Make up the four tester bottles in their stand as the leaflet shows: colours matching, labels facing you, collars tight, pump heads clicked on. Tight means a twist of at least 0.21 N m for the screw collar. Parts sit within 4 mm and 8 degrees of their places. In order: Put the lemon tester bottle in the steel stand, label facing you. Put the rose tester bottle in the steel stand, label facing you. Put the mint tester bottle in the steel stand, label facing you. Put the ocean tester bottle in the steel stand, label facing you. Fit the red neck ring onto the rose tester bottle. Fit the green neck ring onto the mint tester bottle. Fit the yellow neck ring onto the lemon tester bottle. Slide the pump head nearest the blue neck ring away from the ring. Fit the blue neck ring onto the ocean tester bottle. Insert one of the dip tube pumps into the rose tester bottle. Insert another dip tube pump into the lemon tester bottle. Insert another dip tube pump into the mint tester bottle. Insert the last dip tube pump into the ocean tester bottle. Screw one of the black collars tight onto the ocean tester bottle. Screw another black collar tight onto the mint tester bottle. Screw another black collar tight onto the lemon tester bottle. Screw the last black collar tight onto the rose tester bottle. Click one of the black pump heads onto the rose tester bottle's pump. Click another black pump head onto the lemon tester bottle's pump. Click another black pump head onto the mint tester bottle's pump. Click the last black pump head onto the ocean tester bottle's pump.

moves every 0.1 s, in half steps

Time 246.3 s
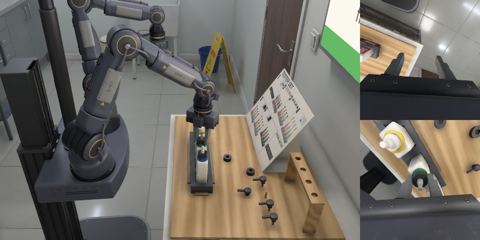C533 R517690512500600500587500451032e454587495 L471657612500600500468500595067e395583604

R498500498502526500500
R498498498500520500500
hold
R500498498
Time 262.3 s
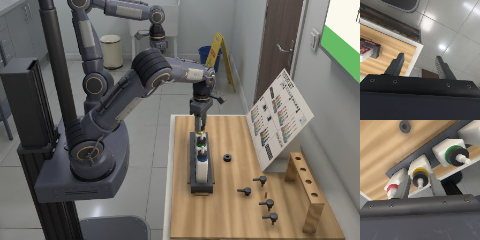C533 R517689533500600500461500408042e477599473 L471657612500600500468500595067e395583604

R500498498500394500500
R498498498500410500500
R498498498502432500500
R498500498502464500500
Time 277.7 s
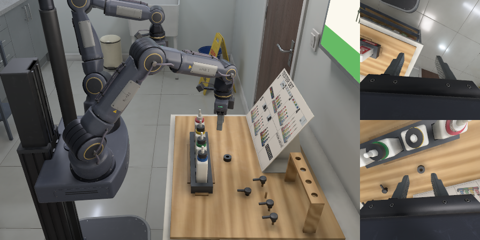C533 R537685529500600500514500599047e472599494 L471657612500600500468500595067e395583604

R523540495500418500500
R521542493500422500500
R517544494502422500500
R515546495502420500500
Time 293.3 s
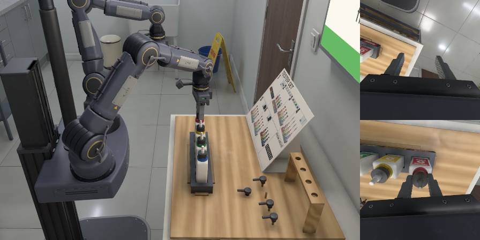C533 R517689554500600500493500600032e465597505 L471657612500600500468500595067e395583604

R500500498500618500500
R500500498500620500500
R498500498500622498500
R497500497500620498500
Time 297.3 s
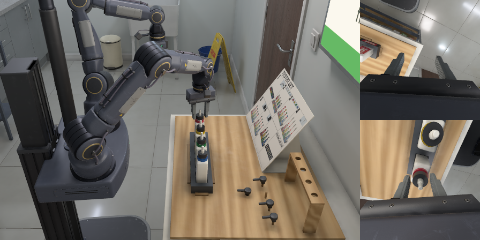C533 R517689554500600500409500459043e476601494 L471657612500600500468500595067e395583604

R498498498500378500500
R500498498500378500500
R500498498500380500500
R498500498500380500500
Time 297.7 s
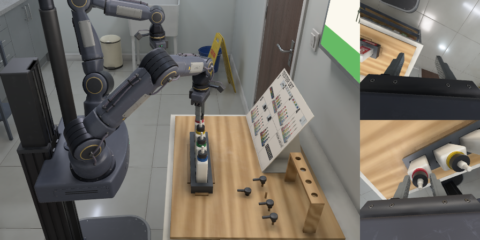C533 R517689554500600500474500403043e480605490 L471657612500600500468500595067e395583604

R498498498500384500500
R498498498500402500500
R500498498502430500500
R498500498502462500500
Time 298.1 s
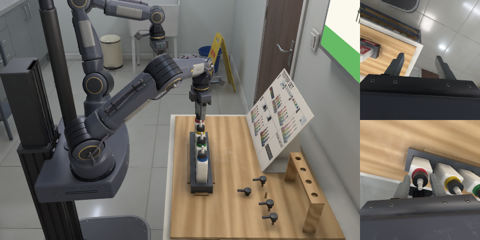C533 R517689554500600500537500407043e484608486 L471657612500600500468500595067e395583604

R497500497500488500500
hold
hold
R498498498500500500477
hold
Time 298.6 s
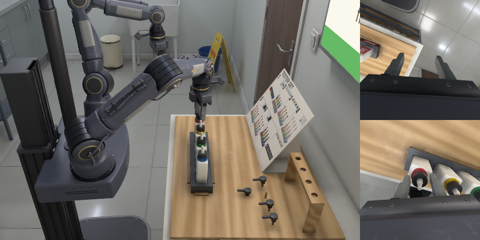C533 R517690554500600500539500408043e484608486 L471657612500600500468500595067e395583604

hold
hold
R500498498500504500500
R500498498500526500500
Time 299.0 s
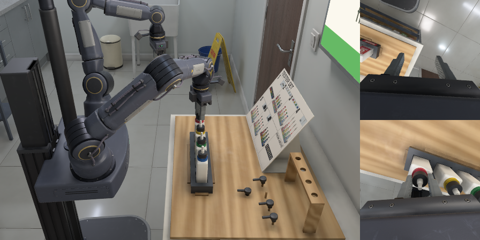C533 R517690554500600500538500408032e484608486 L471657612500600500468500595067e395583604

R498498498500554500500
R498498498500582500500
R498498498500604500500
R498498498500612500500
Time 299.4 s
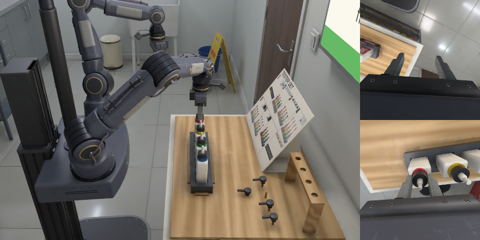C533 R517690554500600500484500401032e481606489 L471657612500600500468500595067e395583604

R498500498500616498500
R500500498500616498500
R500498498502614500500
R500500498502616500500
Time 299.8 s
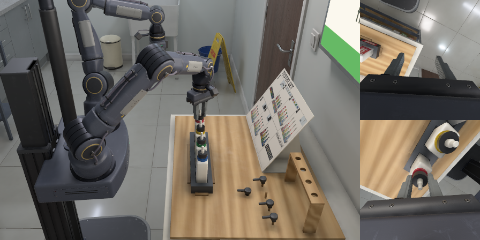C533 R517690554500600500415500447032e477602493 L471657612500600500468500595067e395583604

R498500498500614500500
R498498498500616498500
R500500498500614498500
R500500498500616500500
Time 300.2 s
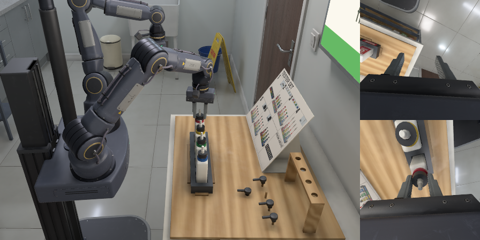C533 R517690554500600500404500528032e472599498 L471657612500600500468500595067e395583604

R500500498500614500500
R500500498500616498500
R498500498500616498500
R498500498500614500500
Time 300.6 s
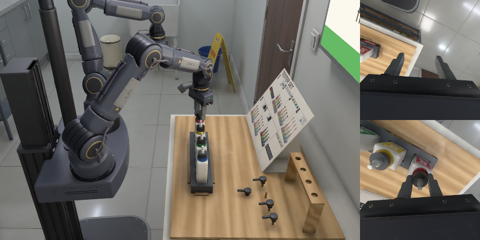C533 R517690554500600500457500590032e468598503 L471657612500600500468500595067e395583604

R499500496500616500500
R500500498500614500500
R498500498500616498500
R498500498500616498500
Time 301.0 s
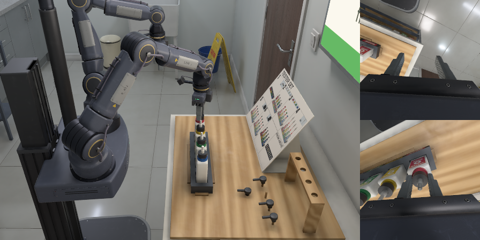C533 R517690554500600500539500592032e463597509 L471657612500600500468500595067e395583604

R498500498500614500500
R500500498500602500500
R500500498500592500500e476504530
R497500497502578498500
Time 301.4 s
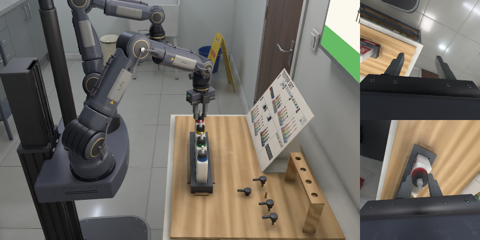C533 R517690554499600500591501541032e458598515 L471657612500600500468500595067e395583604

R498500498500566498500
R500498498500554500500
R500498498500544500500
R500498498500534500500
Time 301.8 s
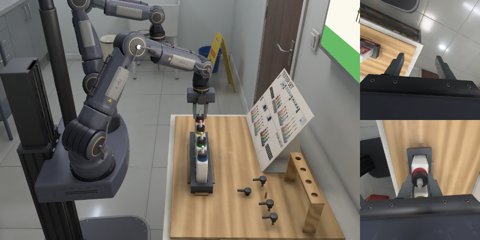C533 R517690554500600500600500500032e455598518 L471658612500600500468500595067e395583604

R498500498500526498500
R498500498502522498500
R497498497502518500500
R499498496500512500500
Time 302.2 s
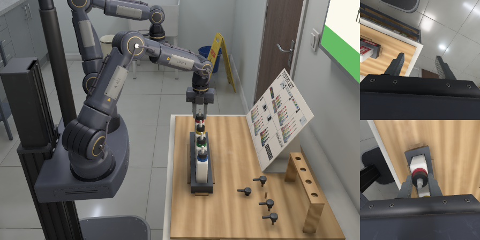C533 R517690554500600500599500484032e454598519 L471657612500600500468500595067e395583604

R500498498500506500500
R500498498500504500500
R500498498500504500500
R500498498500506500500
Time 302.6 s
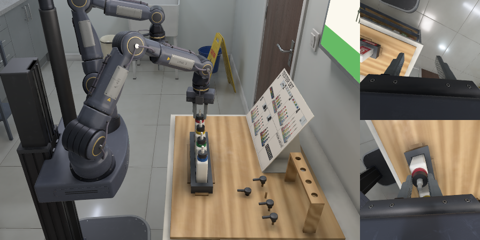C533 R517690554500600500598500481032e454599520 L471657612500600500468500595067e395583604

hold
hold
R498498498500512498500
R497498497500520498500
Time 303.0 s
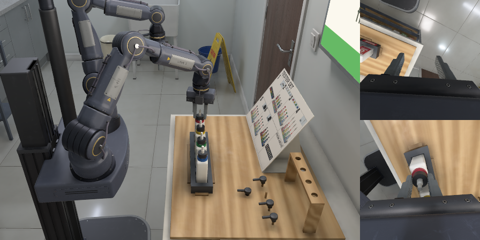C533 R517690554500600500597500477032e454599520 L471657612500600500468500595067e395583604

R497498497500516500500
hold
hold
R500498498500502500513
hold
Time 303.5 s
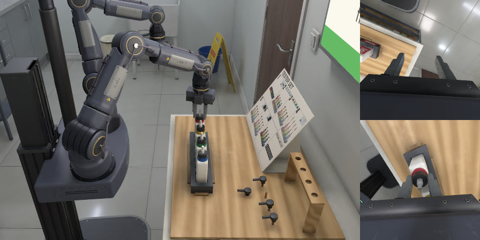C533 R517690554500600500596500471032e454599520 L471657612500600500468500595067e395583604

hold
hold
hold
hold
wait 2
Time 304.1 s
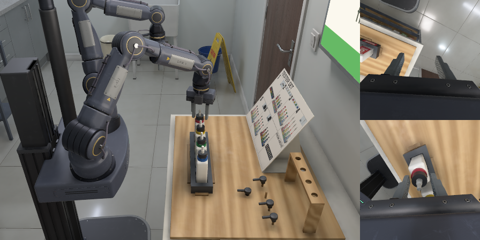C533 R517690554500600500595500470045e454599521 L471657612500600500468500595067e395583604

R497474497500496500500
R499448494500488500500
R507424478500472500500
R517420457500456500495
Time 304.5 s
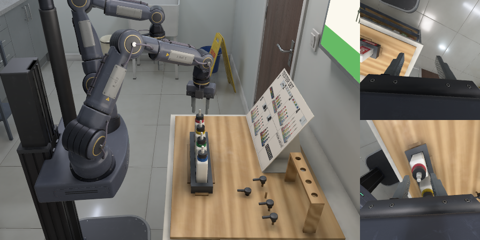C533 R518681552500600500598500480045e453596517 L471657612500600500468500595067e395583604

R532444432500448500500
R543480415500446500500
R547512404500444500500
R545530406500446500500
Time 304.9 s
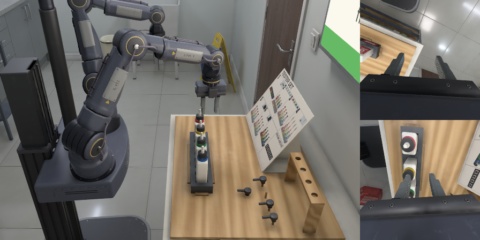C533 R527675536500600500598500519040e458592505 L471657612500600500468500595067e395583604

R544542411500446500500
R544546411500446500500
R544548411500446500500
R542548411500446498500
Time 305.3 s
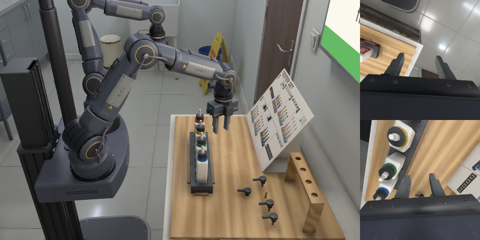C533 R536685517500600500583500555040e468595495 L471657612500600500468500595067e395583604

R542550411500446498500
R543548413500446500500
R544548413500446500500
R546550410500446500500
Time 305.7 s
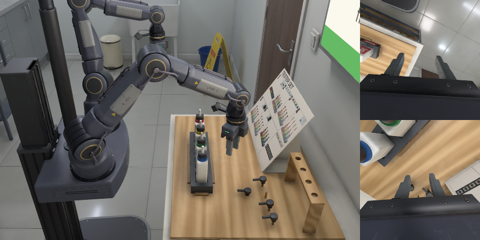C533 R546696499500600500555500583040e478601485 L471657612500600500468500595067e395583604

R541552415500446500500
R541556415500446498500
R537564424502446498500
R530566438502452500500
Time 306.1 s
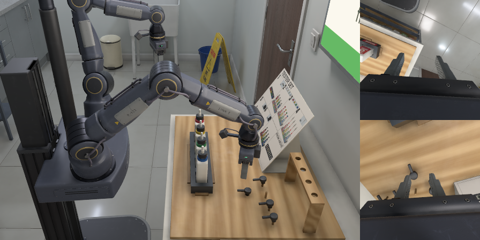C533 R555708482500600500519500598040e487611475 L471657612500600500468500595067e395583604

R516552462500466500500
R507530484500480498500
R500512498
R498502500
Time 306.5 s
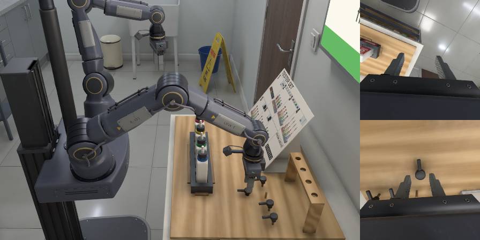C533 R558716477500600500502500600040e491616471 L471657612500600500468500595067e395583604

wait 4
R498498500
hold
hold
hold
R500508500
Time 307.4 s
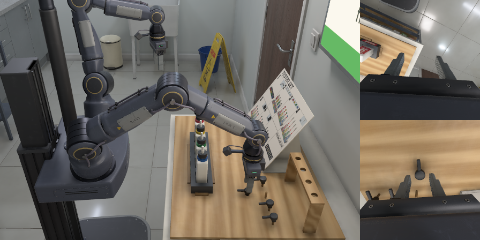C533 R558716477500600500502500600040e491616472 L471657612500600500468500595067e395583604

R500518500498500500500
R500530500
R498534500500500500472
R498524498
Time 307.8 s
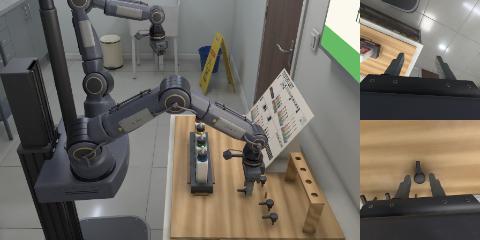C533 R558721478500600500502500600040e493619472 L471657612500600500468500595067e395583604

R498510498
hold
hold
hold
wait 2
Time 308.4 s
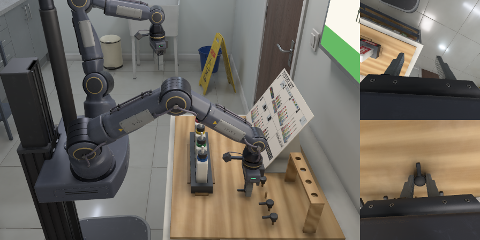C533 R558723477500600500502500600024e493620472 L471657612500600500468500595067e395583604

R498484498
R498468500
R495446503
R490432510
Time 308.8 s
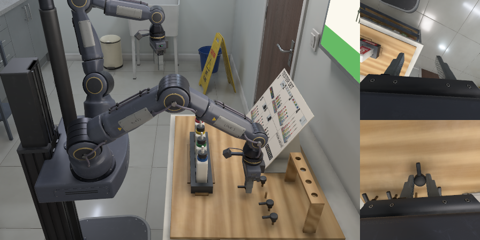C533 R558717478500600500502500600024e491617472 L471657612500600500468500595067e395583604

R482418529
R473416547
R465422563500498500500
R458434572
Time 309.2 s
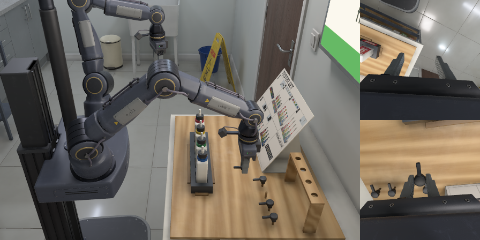C533 R553700487501600500502500600024e483606475 L471657612500600500468500595067e395583604

R454444580
R452450582
R449456587
R449462585
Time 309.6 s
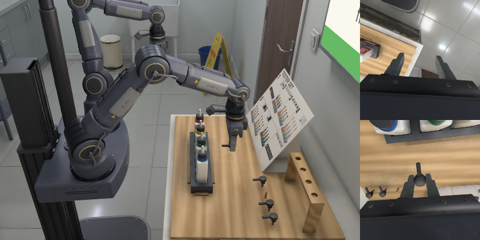C533 R543690504500600500502500600024e475598482 L471657612500600500468500595067e395583604

R450462589
R449462587
R449462587500498502500
R451462586
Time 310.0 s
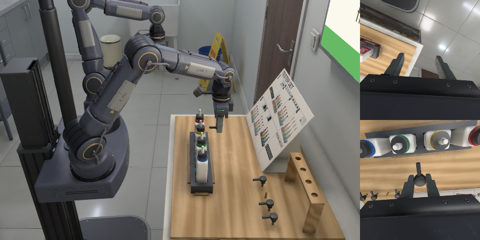C533 R532682523500600500501500600024e468593488 L471657612500600500468500595067e395583604

R451464586e470490541
R449464587
R449468587
R451476584
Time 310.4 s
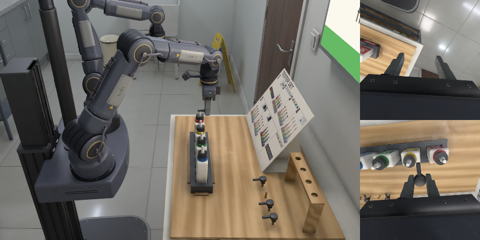C533 R522674541500600499501501600024e462592497 L471657612500600500468500595067e395583604

R465494563
R479510533
R491512508502500500500
hold
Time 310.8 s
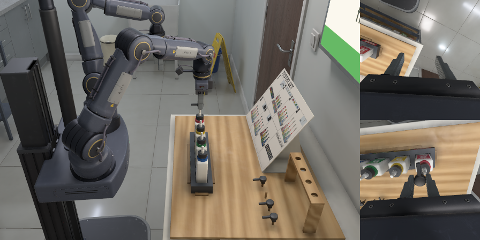C533 R517675551500600500501500600024e461592502 L471657612500600500468500595067e395583604

hold
R500498498
hold
R499500504
R498502509
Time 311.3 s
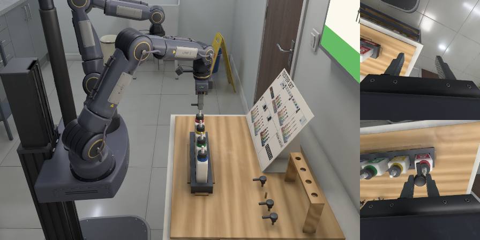C533 R517675551500600500501500600024e461593502 L471657612500600500468500595067e395583604

R499504513
R499504513
R497506507
R498506500
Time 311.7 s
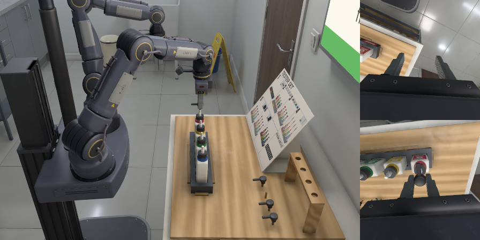C533 R517676554500600500501500600024e461594504 L471657612500600500468500595067e395583604

R498510498
R498510498
R498506498
hold
hold
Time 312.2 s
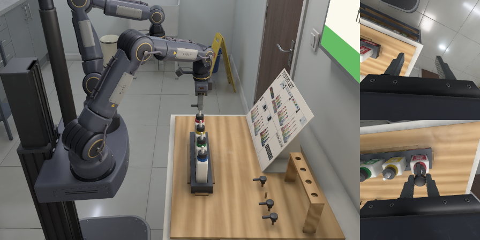C533 R517678554500600500501500600024e462594504 L471657612500600500468500595067e395583604

R497510497
R497516497
R500522498
R500520498
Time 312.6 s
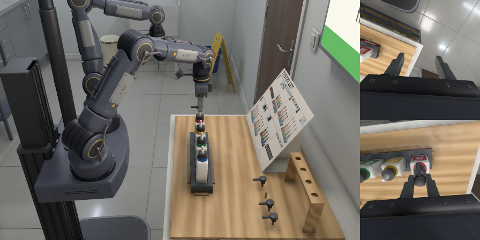C533 R517680554500600500501500600024e462594504 L471657612500600500468500595067e395583604

R498518498
hold
R498502498
R498498498
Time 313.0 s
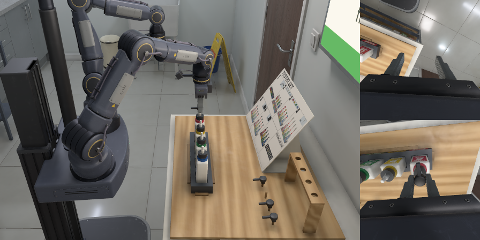C533 R517681554500600500501500600024e462595505 L471658612500600500468500595067e395583604

R498496498
hold
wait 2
R499498496
R499498494
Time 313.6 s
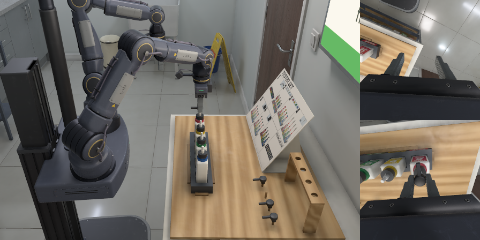C533 R517680554500600500501500600024e462595504 L471657612500600500468500595067e395583604

hold
hold
hold
R498498498500502500512
hold
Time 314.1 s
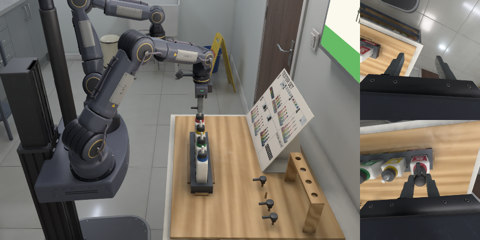C533 R517680554500600500502500600024e462594504 L471657612500600500468500595067e395583604

hold
hold
hold
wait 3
R499474496
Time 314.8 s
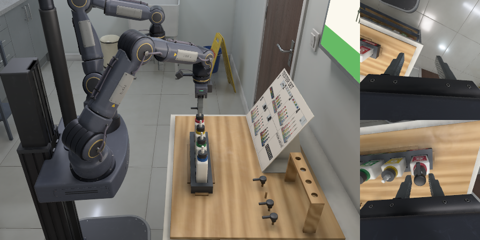C533 R517680554500600500502500600036e462594504 L471657612500600500468500595067e395583604

R504452489
R527452465502500498500
R550472436501500496503
R564504419499500496500
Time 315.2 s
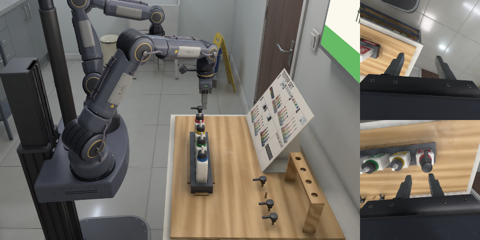C533 R523672547501600501502499600036e462593500 L471657612500600500468500595067e395583604

R564528419499500496500
R563544421499500496500
R563550423501500494500
R561552423
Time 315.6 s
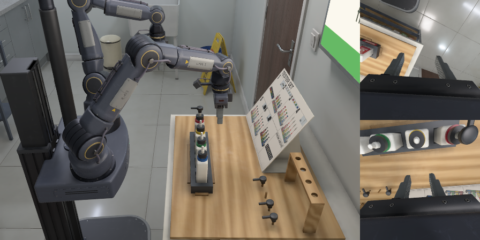C533 R537681530504600500502500600039e470596494 L471657612500600500468500595067e395583604

R561550423499500496500
R563554423499500494500
R562552425501500494500
R561552423501500494500
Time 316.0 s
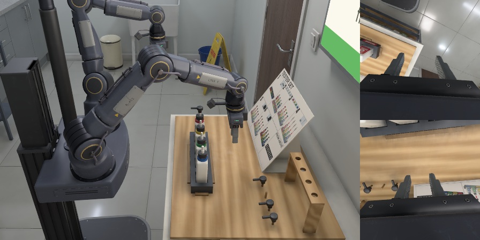C533 R550692515507600500501500600039e479603489 L471657612500600500468500595067e395583604

R561552423
R562552425499500496500
R561552423499500494500
R560550426501500494500
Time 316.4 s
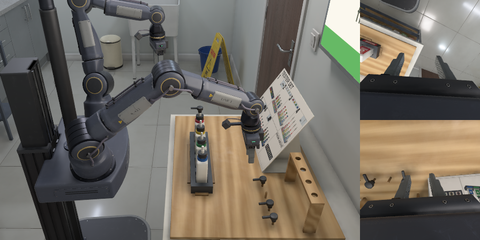C533 R564703499510600500501500600039e488613483 L471657612500600500468500595067e395583604

R553546433501500494500
R538534451
R520518471
R508504490
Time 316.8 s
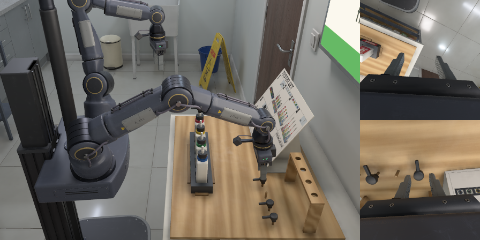C533 R573711488512599500501500600039e494622478 L471657612500600500468500595067e395583604

R501500496
hold
R498498498
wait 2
R498498500
R498498502
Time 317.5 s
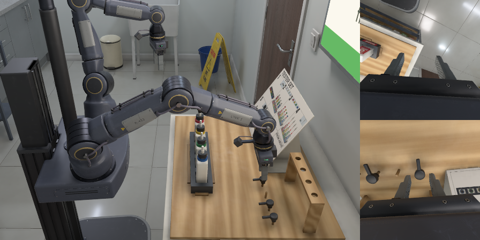C533 R573711488512599500501500600039e494622478 L471657612500600500468500595067e395583604

hold
hold
hold
R498508498498498500500
R499518496498496498500
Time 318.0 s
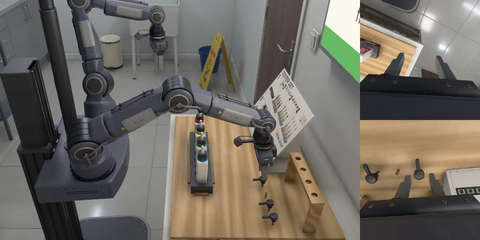C533 R573712488512599499501500600039e494622479 L471657612500600500468500595067e395583604

R502530498
R502532498500500500472
R502524498
R500510498
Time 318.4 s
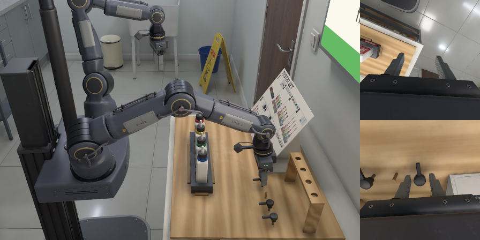C533 R574718488512599499500501600034e496626479 L471657612500600500468500595067e395583604

R500500500
hold
hold
hold
hold
